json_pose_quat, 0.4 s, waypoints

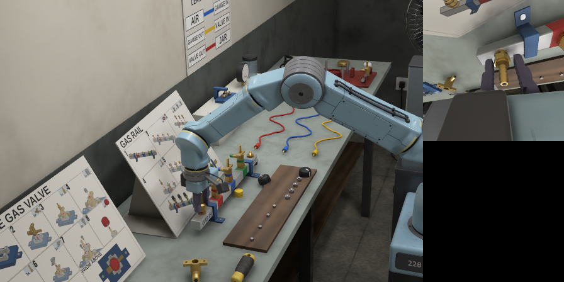R 190 -607 72, 1 0 -100, -99 13 -1, 32. Base. Camera 1588 69 925, -84 -38 -39, -39 92 -5
{"arm": {"position": [0.190, -0.607, 0.072], "rotation": [0.002, -0.659, 0.752, -0.003], "gripper": 0.032}, "base": [0.000, 0.000, 0.000]}

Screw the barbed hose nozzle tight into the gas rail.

{"arm": {"position": [0.186, -0.595, 0.072], "rotation": [0.004, -0.917, 0.398, -0.001]}}
